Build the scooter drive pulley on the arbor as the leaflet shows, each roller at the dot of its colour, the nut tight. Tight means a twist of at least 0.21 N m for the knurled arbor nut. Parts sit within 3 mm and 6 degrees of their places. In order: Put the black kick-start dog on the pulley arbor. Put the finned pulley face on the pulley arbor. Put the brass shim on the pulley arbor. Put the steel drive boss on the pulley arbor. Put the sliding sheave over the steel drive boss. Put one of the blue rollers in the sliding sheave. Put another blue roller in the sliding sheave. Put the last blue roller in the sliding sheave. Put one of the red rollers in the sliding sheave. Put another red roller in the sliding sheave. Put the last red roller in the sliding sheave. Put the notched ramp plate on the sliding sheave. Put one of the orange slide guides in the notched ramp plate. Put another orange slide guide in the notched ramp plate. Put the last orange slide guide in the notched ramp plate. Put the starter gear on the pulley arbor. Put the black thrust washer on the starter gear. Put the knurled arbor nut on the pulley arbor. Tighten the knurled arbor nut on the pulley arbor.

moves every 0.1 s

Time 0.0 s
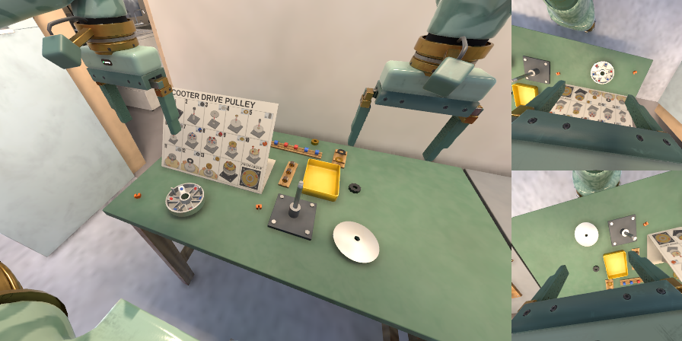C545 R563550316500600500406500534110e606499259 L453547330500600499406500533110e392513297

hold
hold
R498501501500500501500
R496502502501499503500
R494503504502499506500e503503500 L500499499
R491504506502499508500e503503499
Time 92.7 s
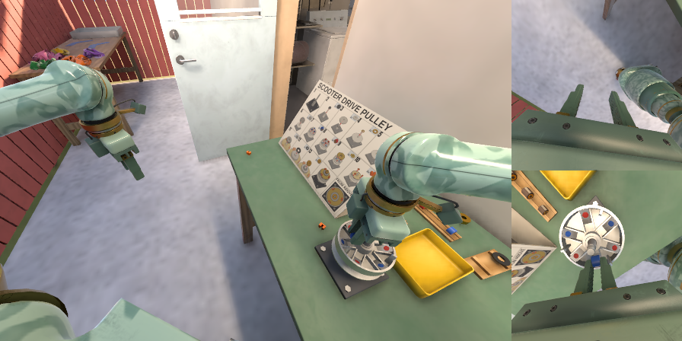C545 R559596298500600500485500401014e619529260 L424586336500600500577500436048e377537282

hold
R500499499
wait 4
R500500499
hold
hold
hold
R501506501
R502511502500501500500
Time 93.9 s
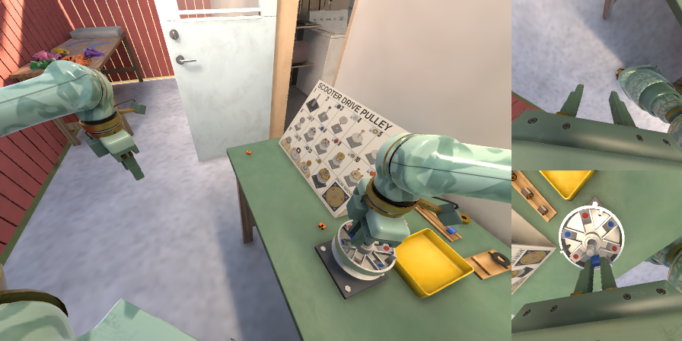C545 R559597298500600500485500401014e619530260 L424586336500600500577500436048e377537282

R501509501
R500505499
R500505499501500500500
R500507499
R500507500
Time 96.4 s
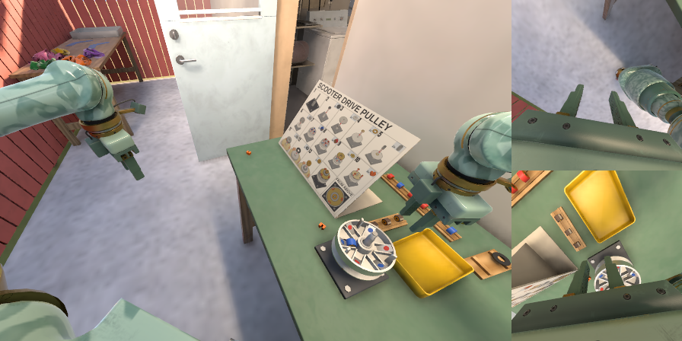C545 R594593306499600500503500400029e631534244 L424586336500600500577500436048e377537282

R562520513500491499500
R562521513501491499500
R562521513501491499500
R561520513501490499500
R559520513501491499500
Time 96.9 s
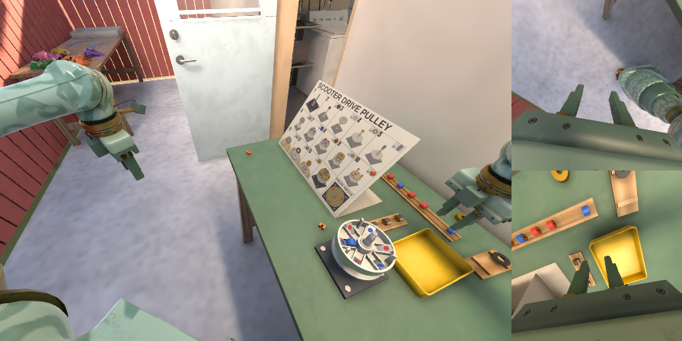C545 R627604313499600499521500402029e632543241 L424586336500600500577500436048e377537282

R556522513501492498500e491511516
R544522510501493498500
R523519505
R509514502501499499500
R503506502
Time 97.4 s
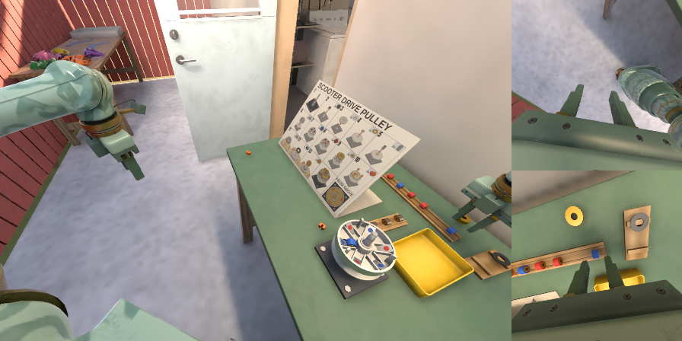C545 R646614317499600500530500405029e628548248 L424586336500600500577500436048e377537282

hold
hold
hold
hold
R500507500
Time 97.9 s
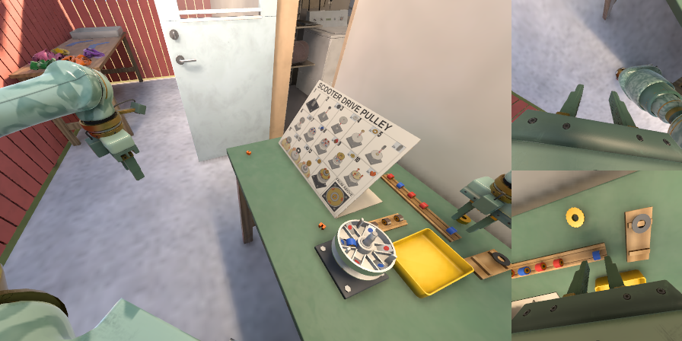C545 R646615317500600500530500405029e628549248 L424586336500600500577500436048e377537282

R499514500
R499517500
R500517500
R500513500
R500507500
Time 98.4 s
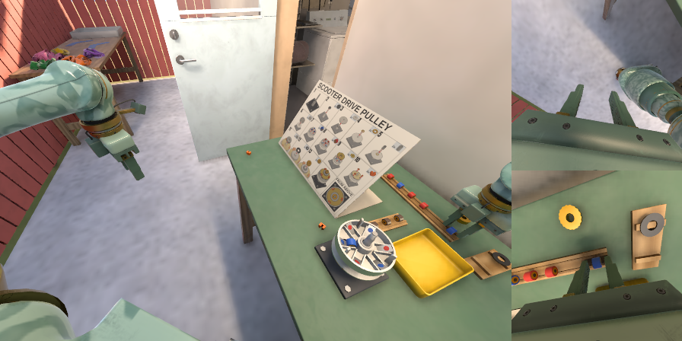C545 R646624317500600500530500405029e626553250 L424586336500600500577500436048e377537282

hold
hold
R500499500500499500471
hold
R500500500500500500500
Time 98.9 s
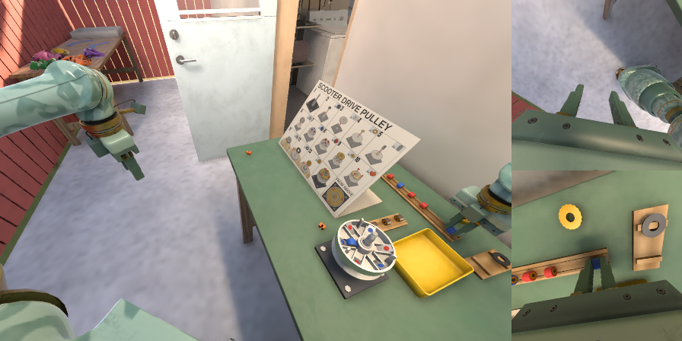C545 R646624317500600500531500405014e625553250 L424586336500600500577500436048e377537282

hold
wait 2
R499490499
R498479499500501500500
R491466496500505500500
R481457492500511500500
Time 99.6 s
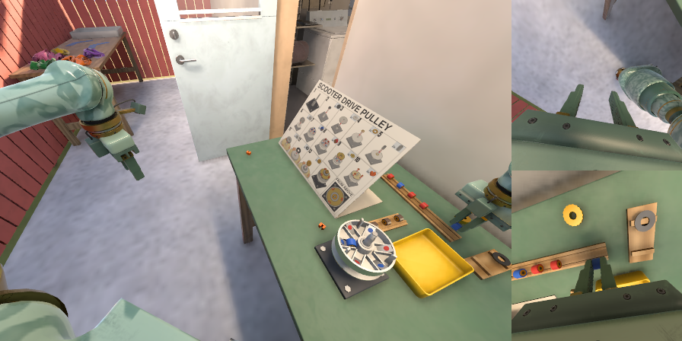C545 R644616317500600500527500404014e628549247 L424586336500600500577500436048e377537282

R465460487500520500500e514475479
R451467482500528501500e513475478
R444474479499531502500
R441476478499532502500
R440477479499533502500
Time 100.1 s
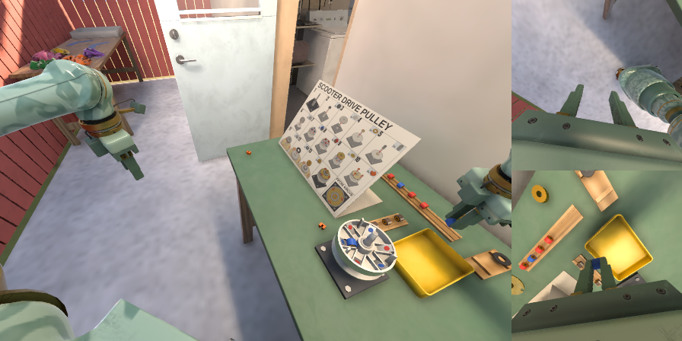C545 R619598307501600501478502402014e634537236 L424586336500600500577500436048e377537282

R440477478499534502500
R440477478499533502500
R440478478499533502500
R440478478499533502500
R443480479499532502500
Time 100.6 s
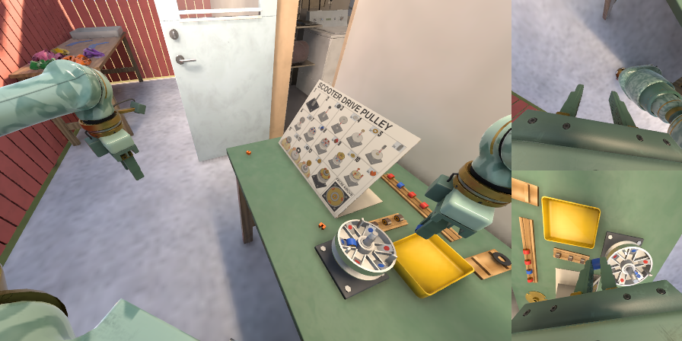C545 R587586296501600501424501435014e632525239 L424586336500600500577500436048e377537282

R451487482499527502500
R461497486499521501500
R476515491499514501500
R489530496499507501500
R495531498
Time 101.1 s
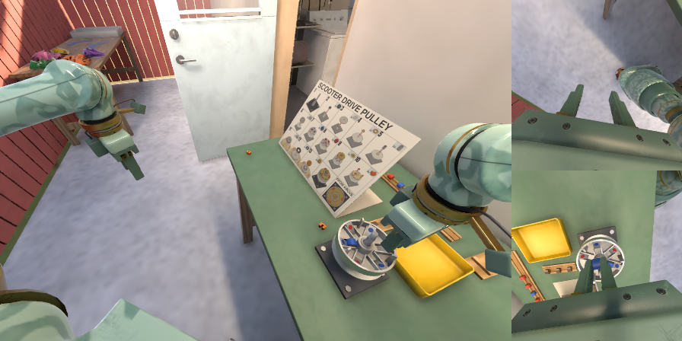C545 R570589290501600500407500464014e627521248 L424586336500600500577500436048e377537282

R498522500
R500512500
hold
hold
hold
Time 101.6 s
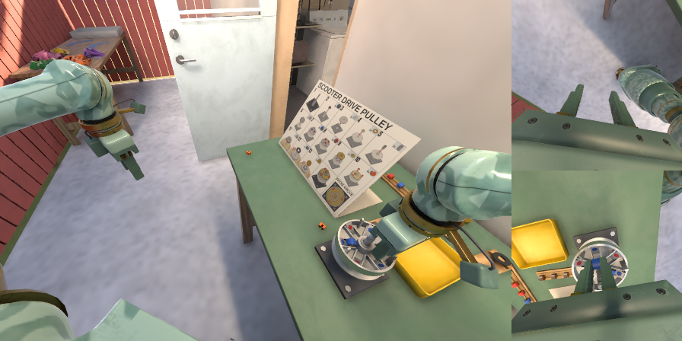C545 R569596290500600500407500464014e627524249 L424586336500600500577500436048e377537282

R500506500
R500511500
R500509500
R500505499
R500505499
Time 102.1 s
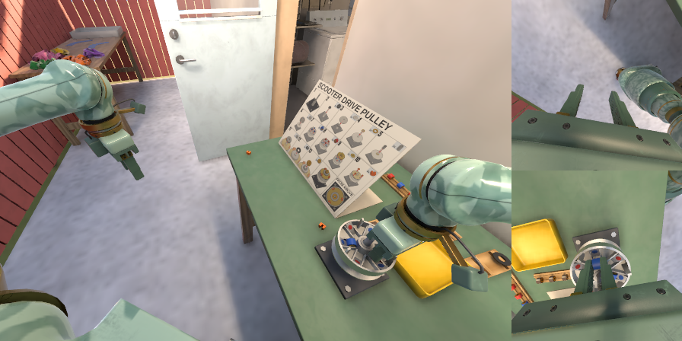C545 R569600290500600500407500464014e627527250 L424586336500600500577500436048e377537282

R500507499
R500507500
R500506500
hold
hold
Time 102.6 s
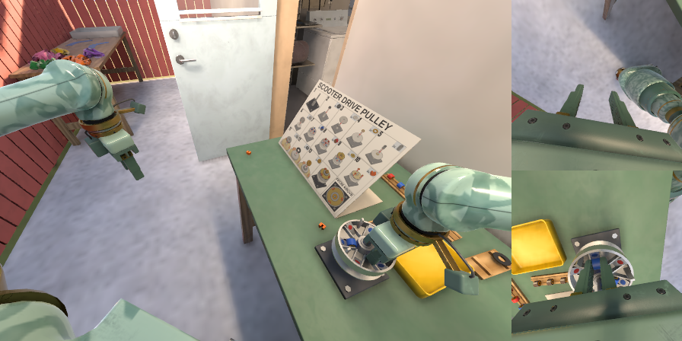C545 R570603289500600500407500464014e627529250 L424586336500600500577500436048e377537282

hold
R500500500500500501510
R500500500500500501504
hold
hold
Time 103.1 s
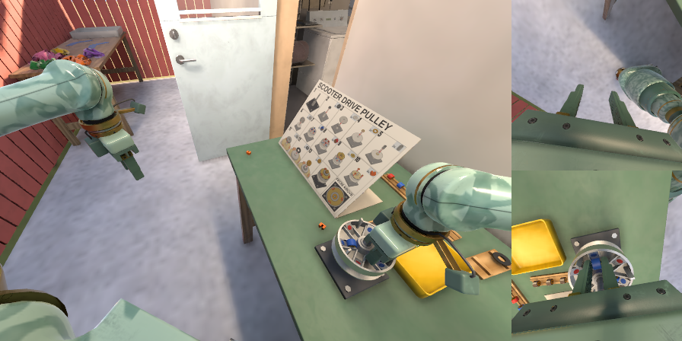C545 R570603290500600500407499464018e627529250 L424586336500600500577500436048e377537282

R500495499
R500486499
R500471499
R500456499500500499500
R500455499
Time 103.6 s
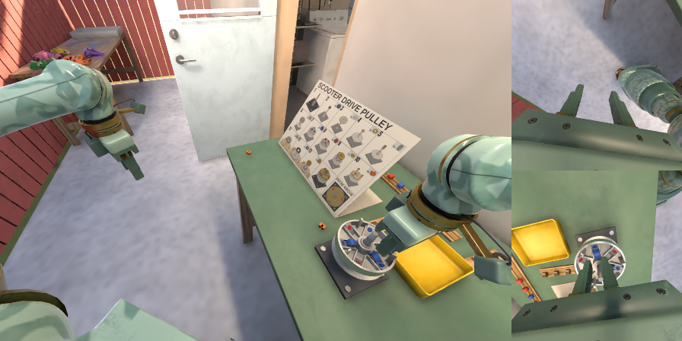C545 R569588289500600500407500464018e627522248 L424586336500600500577500436048e377537282

R500466500
R501480500
hold
hold
hold
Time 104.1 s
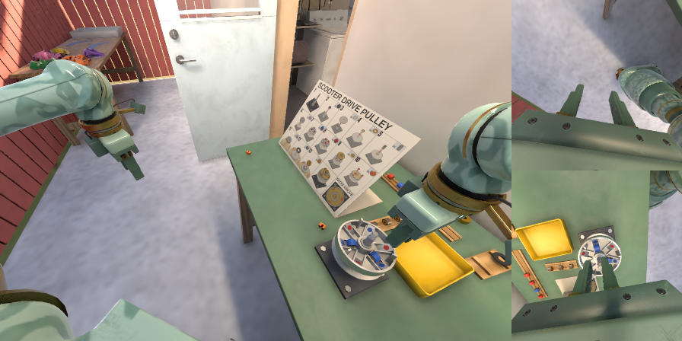C545 R570581289500600500407500464018e626516246 L424586336500600500577500436048e377537282

B500500504
B501499515
B502498530
R499499500 B503498545
B504498556
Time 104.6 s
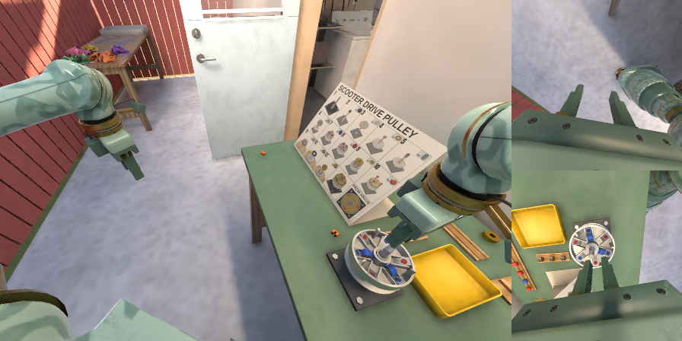C545 R569581289500600500407500464018e626515243 L424586336500600500577500436048e378537284

B505497565
B505497568
B505497567
B505497563
B504497556
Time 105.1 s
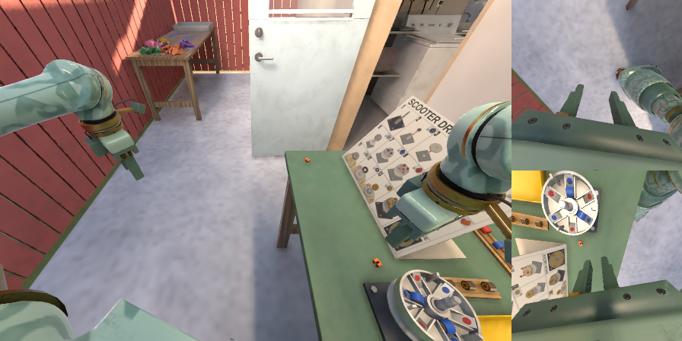C545 R569581289500600500407500464018e627515243 L424586336500600500577500436048e378537284

B503498543
B502499529
B501499513
hold
R501500499
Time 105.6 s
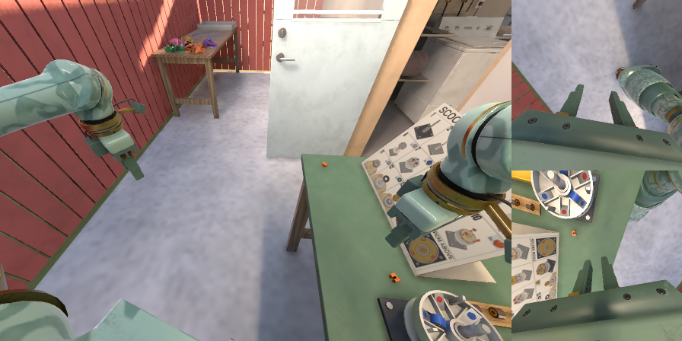C545 R569581289500600500407500464018e626515246 L424586336500600500577500436048e377537282

hold
hold
R507501493500498500511
R517502484500495500500
R531503472500492500500
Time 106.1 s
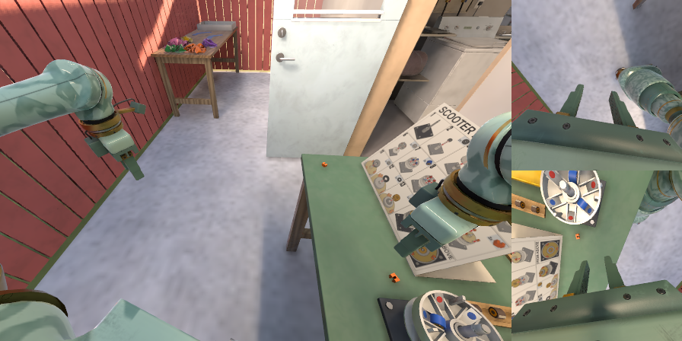C545 R575582285500600500409500459029e629517241 L424586336500600500577500436048e377537281

R542505461500489499500
R548506455500486499500
R551507455500485499500
R555507458499484499500
R558508461499484498500
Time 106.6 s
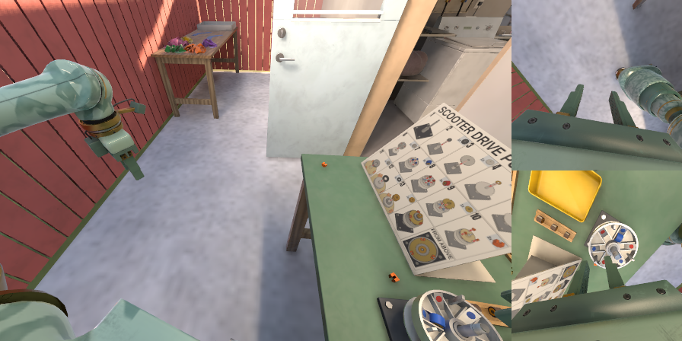C545 R602585262499600501423500436029e639530204 L424586336500600500577500436048e377537282

R561508469499483498500
R565508477499481499500
R566508491499481499500
R567509504499481498500
R564509519499481498500
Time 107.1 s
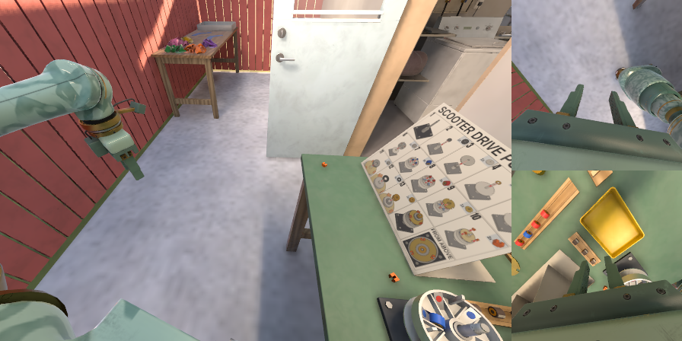C545 R637590257499600500450500413029e636539184 L424586336500600500577500436048e377537282

R561508531499482499500
R556508540500484499500e511487547
R552510546501485498500e507486553
R549514547501486498500
R547522545501486499500
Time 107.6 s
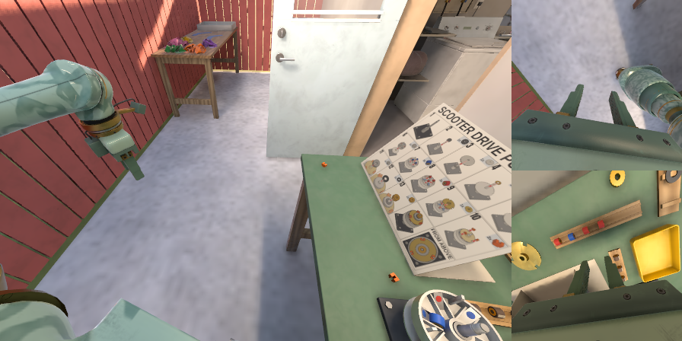C545 R666597279498600499477499403029e640533210 L424586336500600500577500436048e377537282

R539534538501489499500
R530543529501492498500
R517538516501495498500
R506527507
R502514503
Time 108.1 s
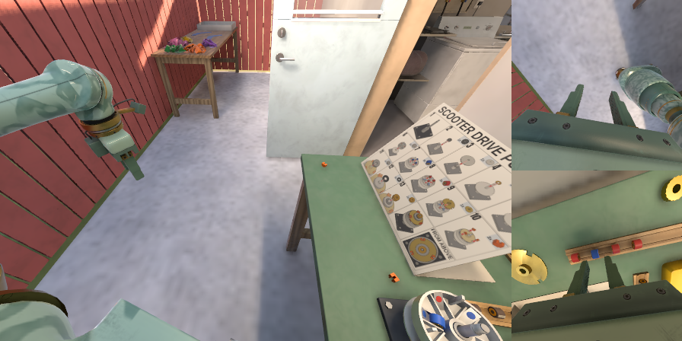C545 R676615289499600499488499401029e636542232 L424586336500600500577500436048e377537282

hold
hold
hold
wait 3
R499500500
hold
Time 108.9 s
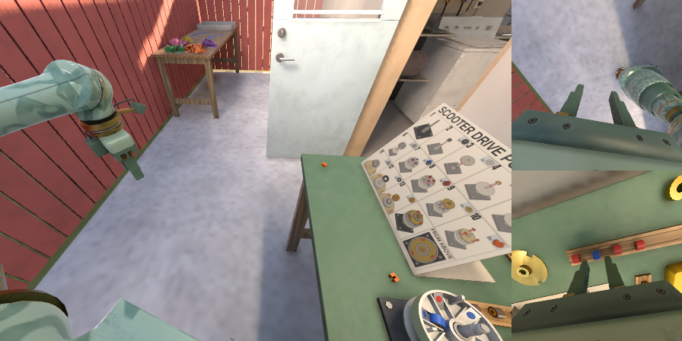C545 R676615290500600500488500401029e635542233 L424586336500600500577500436048e377537282

hold
hold
R501506500
R502512500500499500500
R501516500
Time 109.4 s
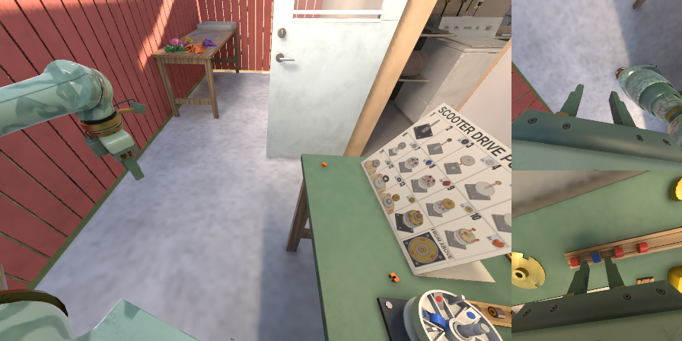C545 R677618290500600500489500401029e635544234 L424586336500600500577500436048e377537282

R501516500
R501512499
R500506499
hold
R500500500
hold
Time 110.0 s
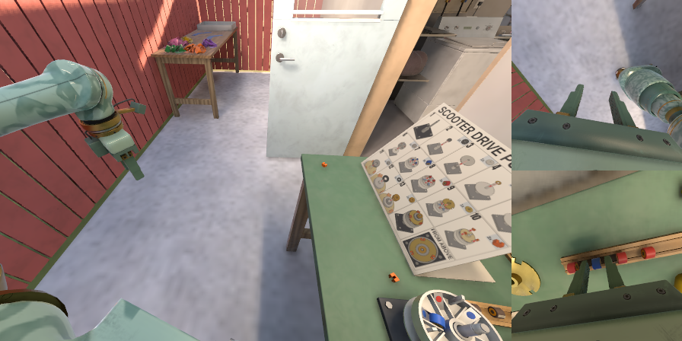C545 R677623290500600500489500401029e634547236 L424586336500600500577500436048e377537282

R500500500500500500471
hold
hold
hold
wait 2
R500490499
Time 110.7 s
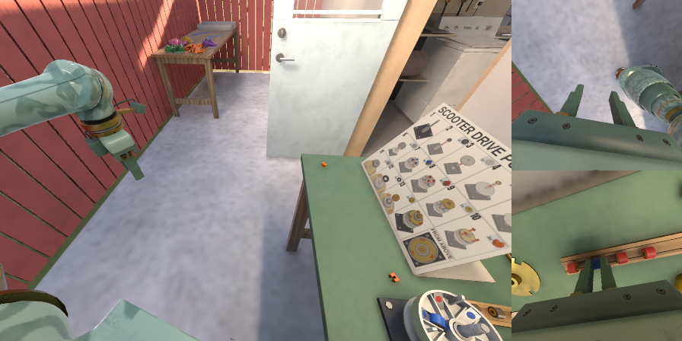C545 R677623290500600500489500401014e634547236 L424586336500600500577500436048e377537282

R499479498e504484491
R494466492500498500500
R487458482500496500500
R478462468500494500500
R469470455500492500500
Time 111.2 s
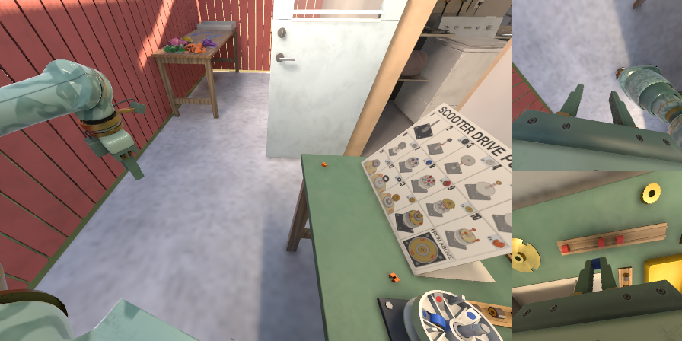C545 R670605279501600500496501400014e639536219 L424586336500600500577500436048e377537282

R464477450499490501500
R461480450499489501500
R457481455499489501500
R452479461499489501500
R447479473499489501500
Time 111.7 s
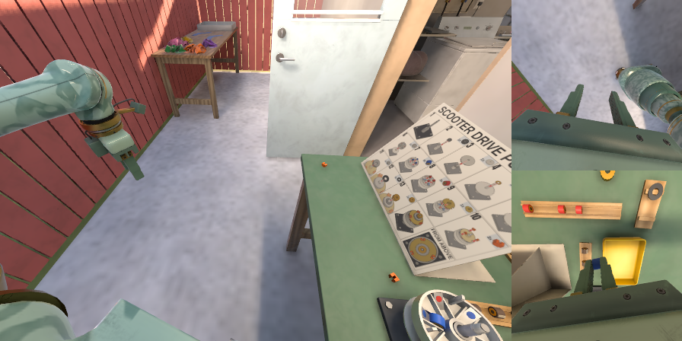C545 R646594256501600501516501401014e637538186 L424586336500600500577500436048e377537282

R442479485499488501500
R439480498498488501500
R438481507499489501500
R439483514499489501500
R440484517499489501500
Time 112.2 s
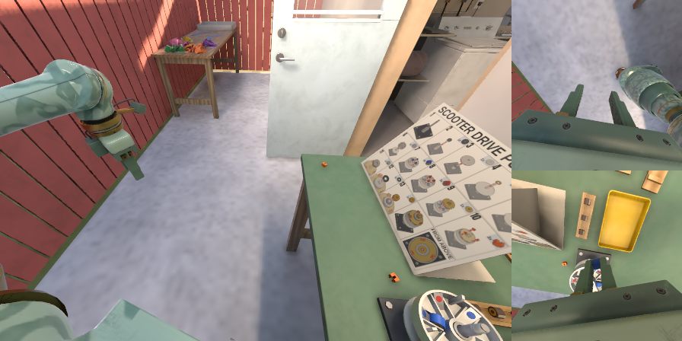C545 R614584258501600500536500407014e637536188 L424586336500600500577500436048e377537282

R448490515500491501500e508485540
R458499512500493501500e504486533 Le500499500
R474516508500496501500
R488531505500498501500
R496532502
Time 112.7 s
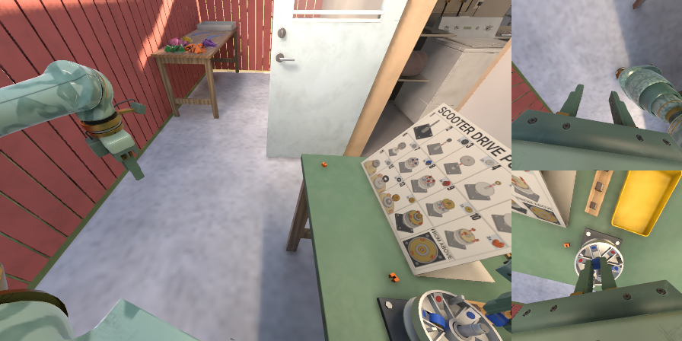C545 R598591263500600499544499410014e640533204 L424586336500600500577500436048e377537282

R499523500
R499511500
R499504500
hold
hold
hold
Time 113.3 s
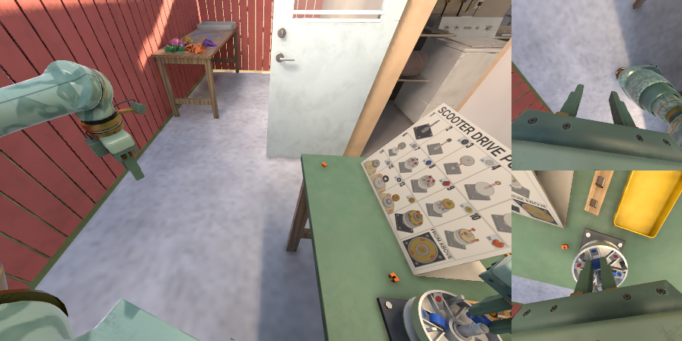C545 R598596263500600500545500410014e640535204 L424586336500600500577500436048e377537282

R499504500500498500500
R497508500500496500500
R497507500
R498504500
R499503500501499500500
